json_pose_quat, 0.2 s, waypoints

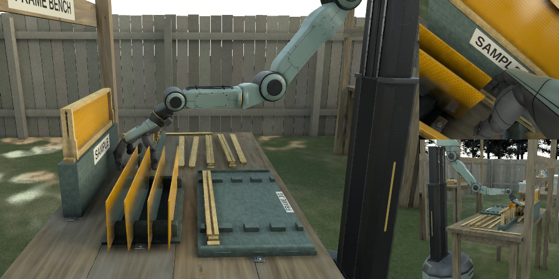R 803 101 35, 3 0 -100, 100 -6 3, 94, tips 20 -1 149, 31 114 150, 8 111 150, -13 48 80. Base. Camera 680 1304 440, -10 -96 -26, -99 10 0
{"arm": {"position": [0.803, 0.101, 0.035], "rotation": [0.012, 0.727, 0.686, 0.009], "gripper": 0.094, "thumb": [0.020, -0.001, 0.149], "index": [0.031, 0.114, 0.150], "middle": [0.008, 0.111, 0.150], "ring": [-0.013, 0.048, 0.080]}, "base": [0.000, 0.000, 0.000]}

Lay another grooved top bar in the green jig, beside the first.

{"arm": {"position": [0.826, 0.108, 0.041], "rotation": [0.025, 0.727, 0.686, 0.027], "gripper": 0.075, "thumb": [0.020, 0.010, 0.149], "index": [0.031, 0.105, 0.150], "middle": [0.008, 0.100, 0.150]}}
